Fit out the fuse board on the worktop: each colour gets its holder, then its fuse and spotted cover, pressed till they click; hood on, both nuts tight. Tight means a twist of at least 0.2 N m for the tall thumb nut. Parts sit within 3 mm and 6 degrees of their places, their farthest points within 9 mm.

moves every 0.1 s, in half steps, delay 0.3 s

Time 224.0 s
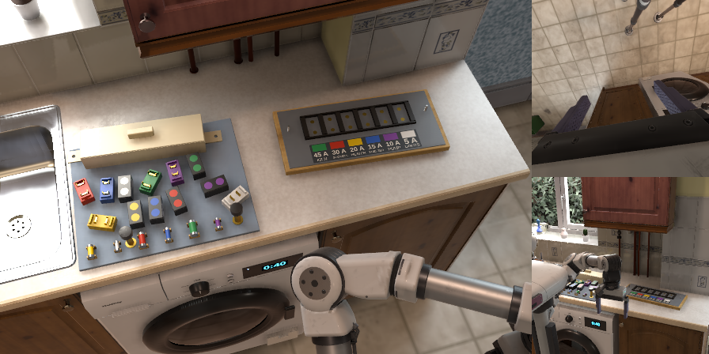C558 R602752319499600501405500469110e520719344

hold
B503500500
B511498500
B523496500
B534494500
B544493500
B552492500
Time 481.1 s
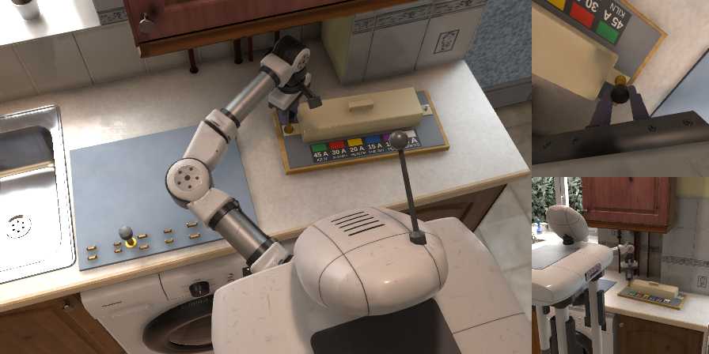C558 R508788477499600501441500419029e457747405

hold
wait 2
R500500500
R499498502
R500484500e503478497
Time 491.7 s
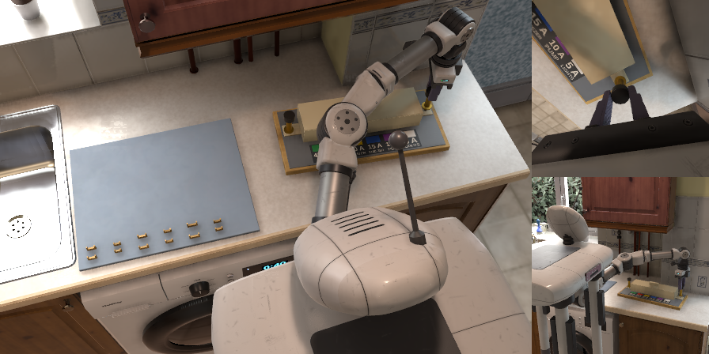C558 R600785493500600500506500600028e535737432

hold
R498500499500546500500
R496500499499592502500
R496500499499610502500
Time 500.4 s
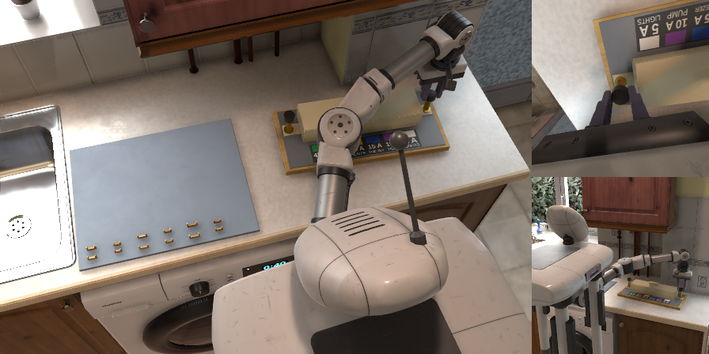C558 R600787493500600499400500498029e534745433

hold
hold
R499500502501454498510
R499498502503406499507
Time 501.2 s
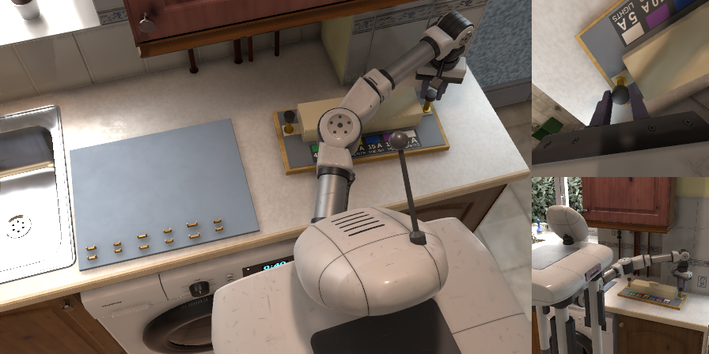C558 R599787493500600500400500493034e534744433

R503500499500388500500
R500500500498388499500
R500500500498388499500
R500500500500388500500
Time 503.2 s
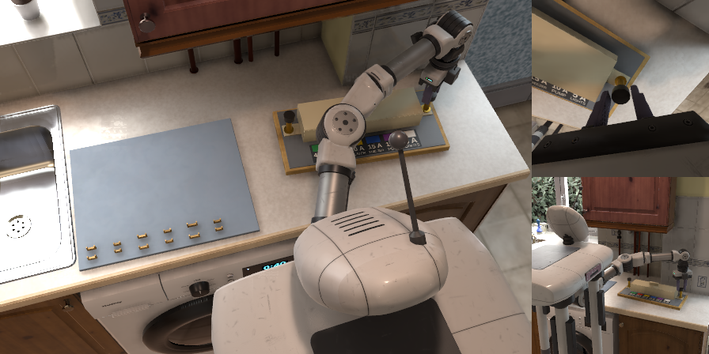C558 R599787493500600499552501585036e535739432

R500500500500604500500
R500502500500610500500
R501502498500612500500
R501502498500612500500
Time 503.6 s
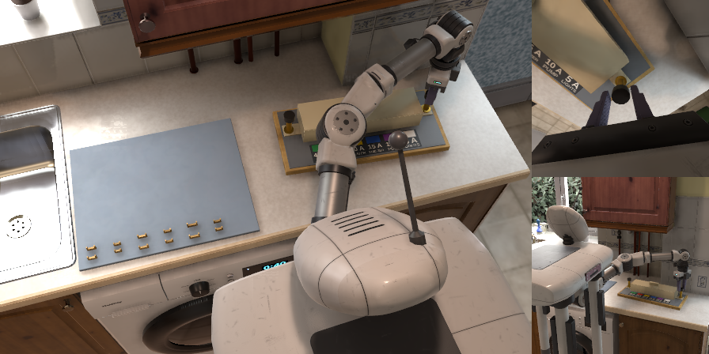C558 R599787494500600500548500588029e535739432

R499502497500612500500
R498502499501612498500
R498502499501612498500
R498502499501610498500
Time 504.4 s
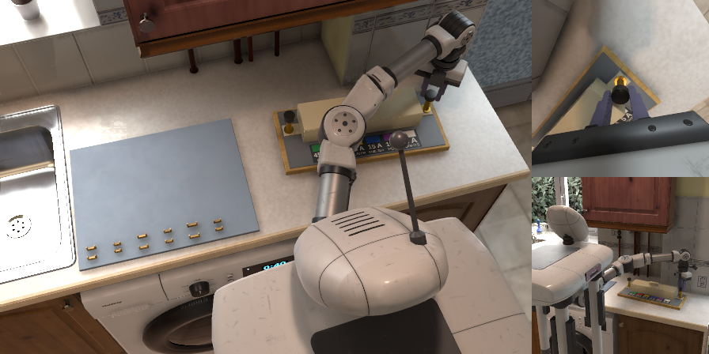C558 R600787494499600500588501452029e535741433

R498500499500612500500
R498500499500612500500
R498500499500610500500
R497500501501610498500
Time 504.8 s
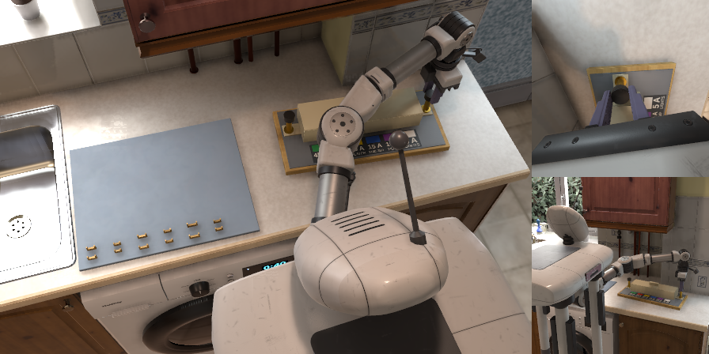C558 R600787493499600501513501401029e534743433

R497500501501612498500
R497500501503612499500
R499500502503612499500
R499500502503612499500
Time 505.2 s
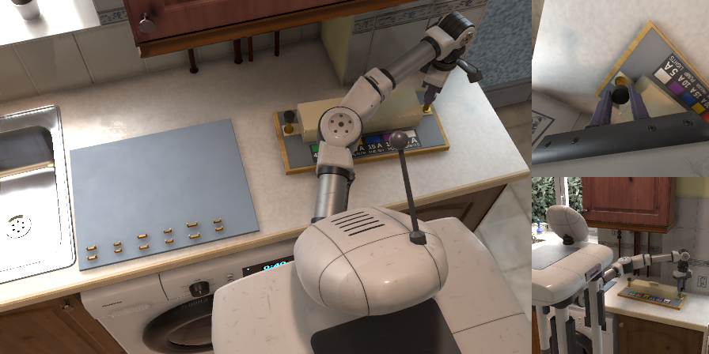C558 R600787493500600500435500424029e534744433

R499500502503612499500
R499500502501604498500
R499500502501564498500
R500500500501522498500
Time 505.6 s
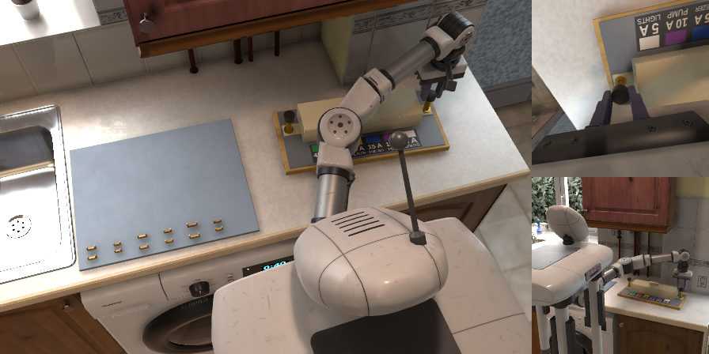C558 R600787493500600500400500498029e534745433

hold
hold
R499500502501454498510
R501500503501408498507
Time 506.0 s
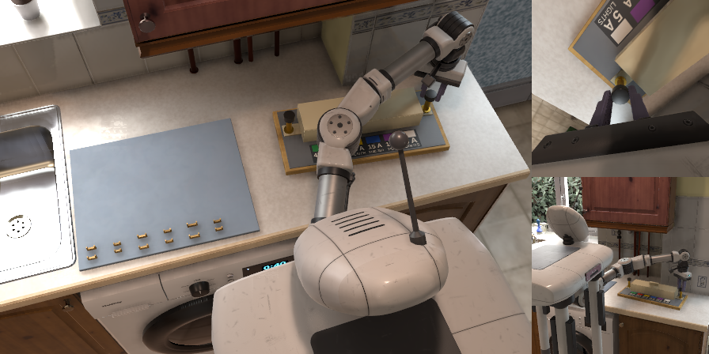C558 R600787493500600500407500536029e534745434

R501500503501390498500
R501500503501388498500
R500500500501388498500
R500500500500388500500
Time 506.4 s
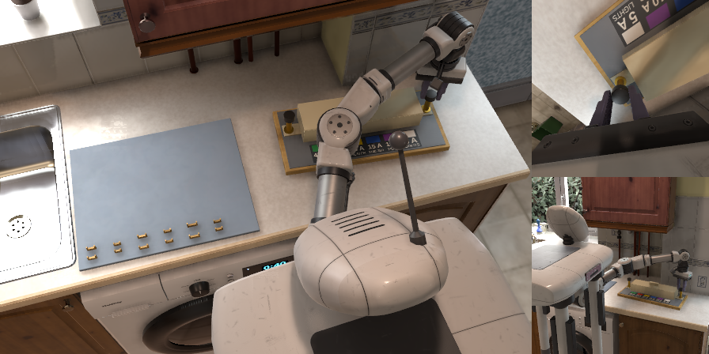C558 R600787493500600500400500504029e534744433

R500500500498388499500
R500500500498388499500
R500500500500388500500
R500500500500390500500
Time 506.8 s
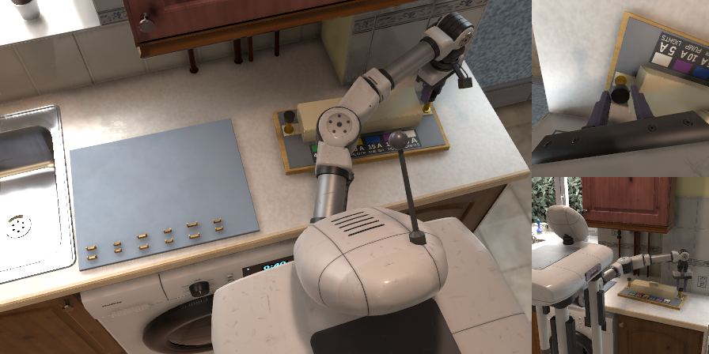C558 R600787494500600501438501421036e534743433

R500500500500390500500
R500500500500388500500
R500500500500388500500
R501500498498388499500
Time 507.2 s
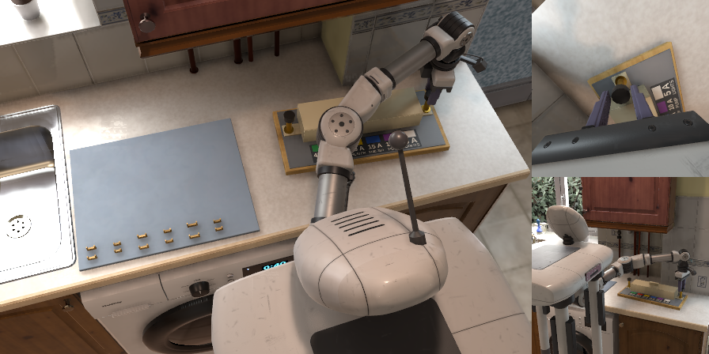C558 R600787494499600501517501401036e534742433

R501500498497388501500
R500500500499390502500
R500500500500390500500
R498500499500388500500
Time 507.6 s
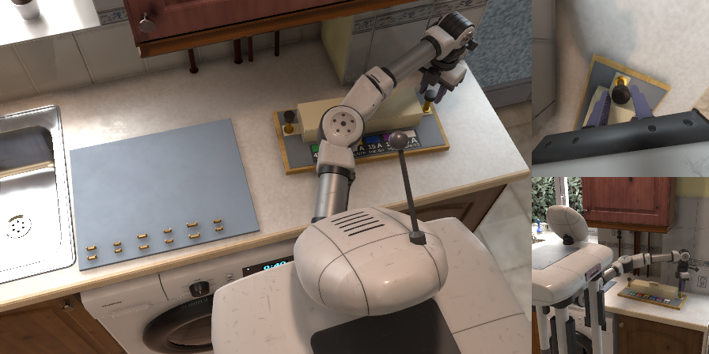C558 R600787494499600500579501439036e535741433

R500500500500388500500
R502500501500390500500
R500500500498390499500
R500500500497388501500
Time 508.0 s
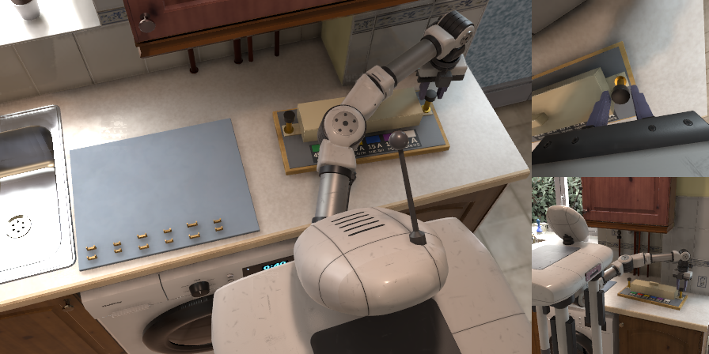C558 R599787494499600499596501528036e535740432

R500500500497388501500
R501500498500404500487
R498502499500482500500
R500500500500564500500
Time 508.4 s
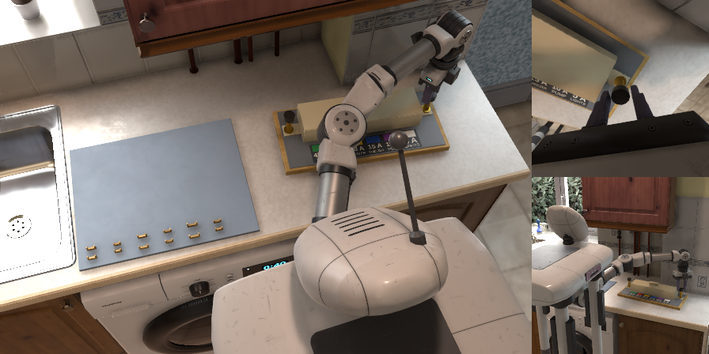C558 R600787494500600499544501590036e535739432

R502500501500604500500
R500500500502612501500
R500500500503612499500
R501500498501612498500
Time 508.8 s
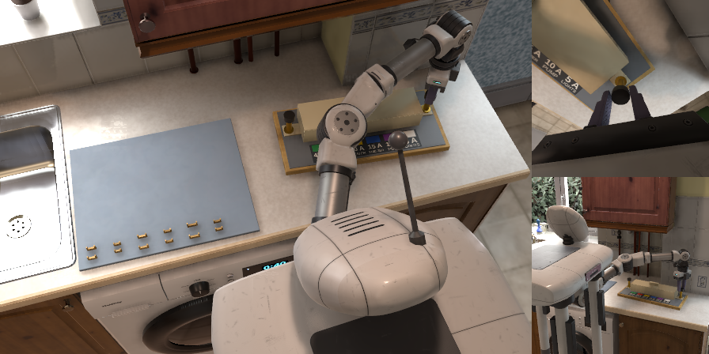C558 R599787494500600499548501588029e535739432

R501500498501612498500
R501500498501612498500
R500500500501612498500
R498500499501612498500
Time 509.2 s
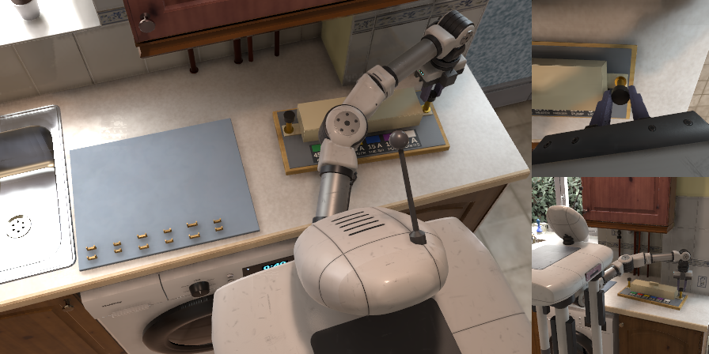C558 R600787494499600499597501523029e536741432

R498500499501610498500
R498500499501610498500
R498500499501612498500
R498500499500612500500
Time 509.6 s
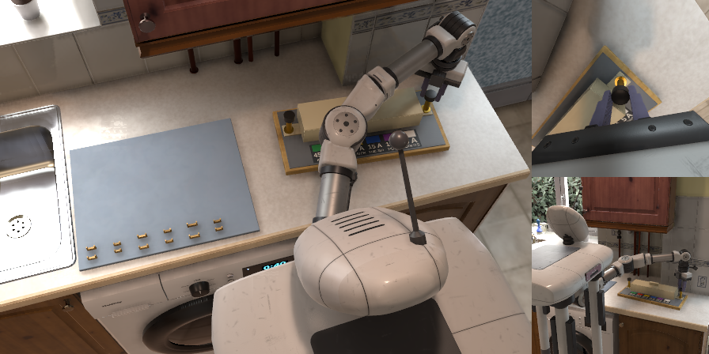C558 R600787494498600500587502452029e536741433

R497500501500612500500
R497500501500612500500
R497500501500610500500
R497500501500610500500
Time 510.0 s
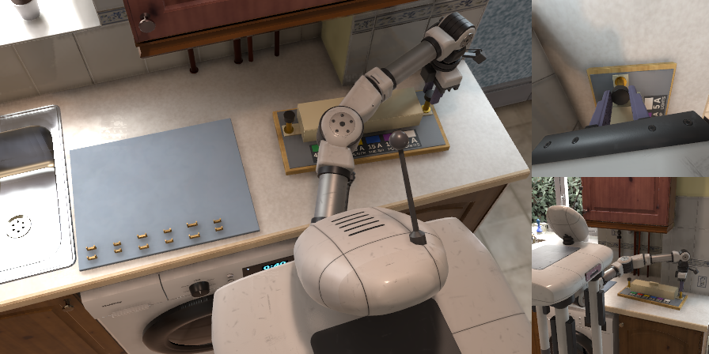C558 R600787493499600501523501403029e534742433

R499500502500612500500
R499500502501612498500
R499500502501610498500
R499500504503610499500
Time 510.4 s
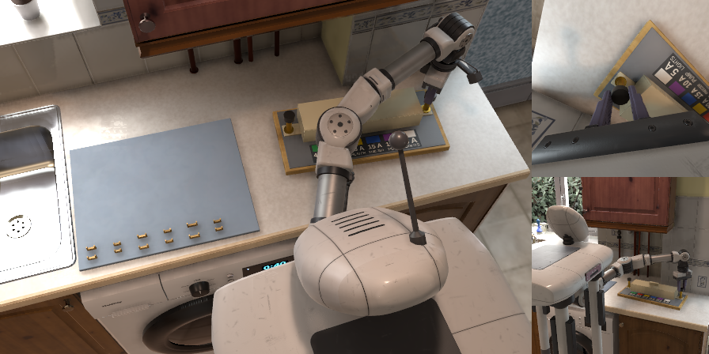C558 R600787493500600501443501418029e534744433

R499500502503612499500
R501500503501604498500
R501500503501566498500
hold
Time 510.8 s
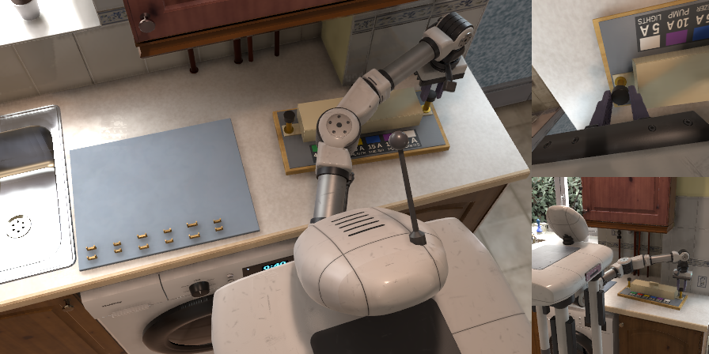C558 R600787493500600500401500487029e534745434

hold
hold
R501498503501454498510
R501498503501406498507
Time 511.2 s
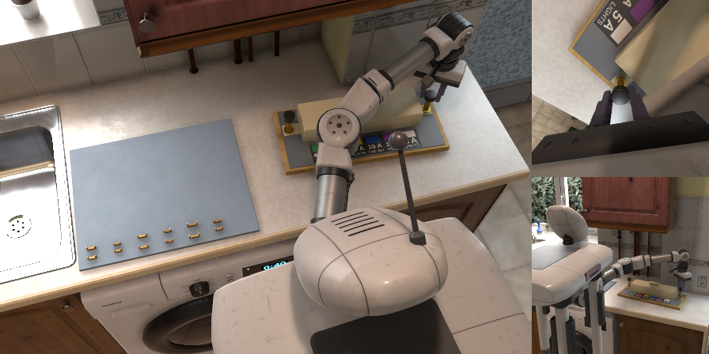C558 R599787493500600500407500537029e534745434

R501498504501388498500
R501498504500386500500
R499498504500386500500
R500500500500386500500
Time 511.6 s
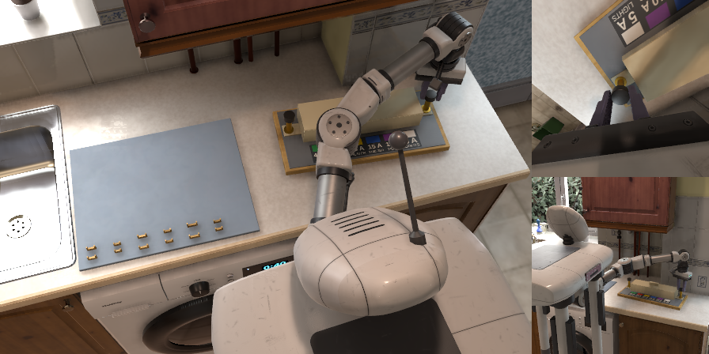C558 R600787493500600500400500494029e534744434

R500500500500388500500
R500500500500388500500
R500500500500388500500
R501500498500388500500
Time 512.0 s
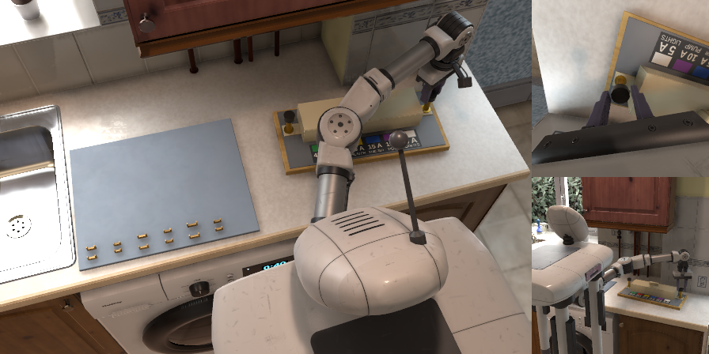C558 R599787494500600501430500428036e534744433

R501500498500390500500
R500500500499390502500
R500500500497388501500
R500500500498388499500
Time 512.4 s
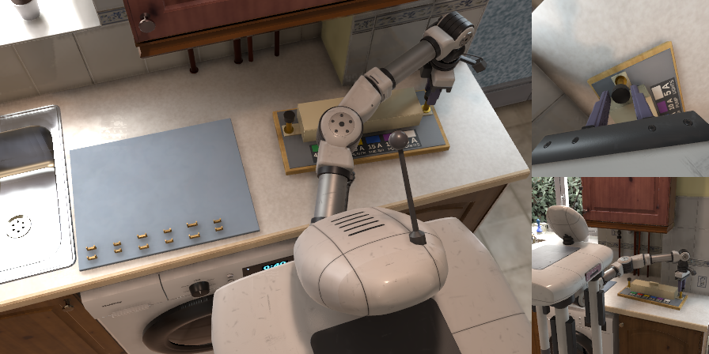C558 R600787494499600501517501402036e534742433

R500500500500388500500
R500500500500388500500
R501500498500390500500
R500500500499390502500
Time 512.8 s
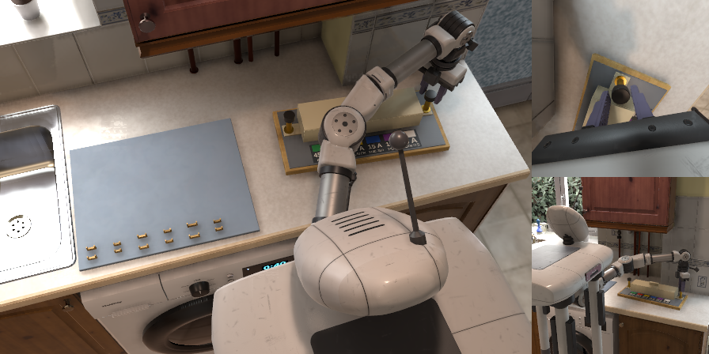C558 R600787494499600499579500438036e535742433

R500500500499388502500
R502500501500388500500e499504502
R500500500500388500500
R500500500498388499500
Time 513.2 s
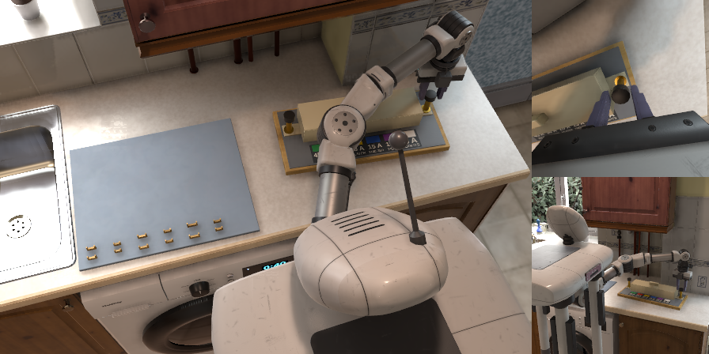C558 R599787494499600499596501527036e535740432

R500500500500388500500
R500500500500404500487
R500500500500482500500
R500500500500566500500
